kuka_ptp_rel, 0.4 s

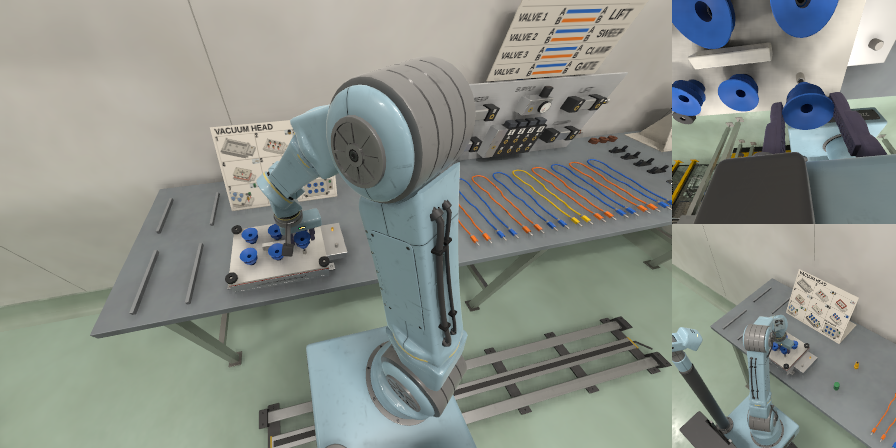R joints -31 16 -1 120 -13 51 10, 409 202 129, 0 0 -100, 11 -99 0, 45. Torso joints 499. Base. Camera 17 168 624, 65 -14 -75, -21 -98 0

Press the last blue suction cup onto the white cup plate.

PTP_REL {A1 0.70, A2 0.56, A3 0.37, A4 0.34, A5 1.21, A6 -0.99, A7 -0.73}
GRIP(35.5)
